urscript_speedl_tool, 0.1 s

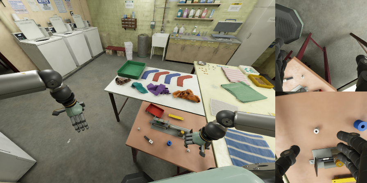R 364 670 197, -3 100 1, -92 -3 38, 68, tips 0 -49 145, 23 37 147, 0 37 147, -23 38 147. L -351 524 309, 0 100 1, -41 -1 91, 126, tips 0 76 145, 23 -74 147, 0 -74 147, -23 -74 147. Base. Camera 1656, 0 69 73, 100 0 0

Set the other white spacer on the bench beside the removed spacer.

speedl(in_tool([0.000, -0.009, 0.041, -0.03, -0.01, -0.69]), a=5) # right
rq_move(157) # right
set_thumb([0.000, 0.022, -0.001]) # right
set_index([0.000, -0.030, 0.000]) # right
set_middle([0.000, -0.034, 0.000]) # right
set_ring([0.000, -0.034, 0.000]) # right
speedl(in_tool([0.000, 0.000, 0.000, 0.00, 0.00, 0.00]), a=5) # left
rq_move(0) # left
set_thumb([0.000, 0.000, 0.000]) # left
set_index([0.000, 0.000, 0.000]) # left
set_middle([0.000, 0.000, 0.000]) # left
set_ring([0.000, 0.000, 0.000]) # left
set_base([0.000, 0.000, 0.00])
